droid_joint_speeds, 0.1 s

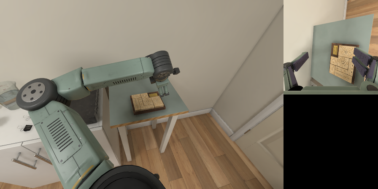R joints -35 101 74 128 106 80 -3, 664 -261 167, 53 -31 -79, -84 -2 -55, 120. Torso joints 618. Camera 234 -24 551, 68 -21 -70, -30 -95 0

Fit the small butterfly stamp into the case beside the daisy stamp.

[-0.11, -0.06, 0.07, 0.23, 0.42, -0.13, -0.15, 0.00, 0.000]
